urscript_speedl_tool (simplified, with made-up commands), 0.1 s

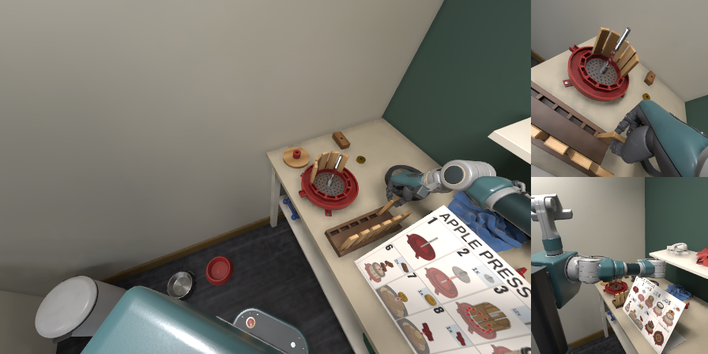R 417 583 343, 6 99 -16, -38 17 91, 1, tips 15 34 125, 16 57 126, 6 44 74, -10 40 66, -22 39 59. Base. Camera 692, 0 80 60, 100 0 0

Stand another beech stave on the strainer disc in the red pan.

speedl(in_tool([0.000, -0.003, -0.007, 0.00, 0.00, 0.00]), a=5)
rq_move(255)
set_thumb([0.006, 0.033, -0.020])
set_index([0.009, -0.032, -0.023])
set_middle([0.000, 0.000, -0.021])
set_ring([0.000, 0.000, 0.000])
set_little([0.004, 0.000, -0.010])
set_base([0.000, 0.000, 0.00])
